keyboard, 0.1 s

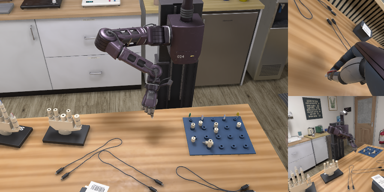R 38 914 980, 0 100 0, -23 0 -97, 0, tips 12 34 105, 14 46 106, 5 37 56, -8 34 50, -18 34 46. Base. Camera 1877, 0 63 77, 100 0 0

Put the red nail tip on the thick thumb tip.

> r10
